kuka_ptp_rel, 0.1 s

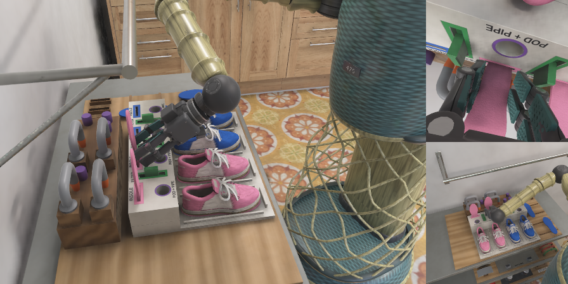R joints 99 30 72 117 -142 -92 -68, 784 -59 131, 77 -27 -58, 33 94 0, 45. Torso joints 570. Base. Camera 971 645 721, -37 -69 -63, -88 47 0

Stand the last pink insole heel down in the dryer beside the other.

PTP_REL {A1 -0.03, A2 0.02, A3 -0.10, A4 -0.02, A5 -0.15, A6 0.08, A7 0.09}
GRIP(59.9)
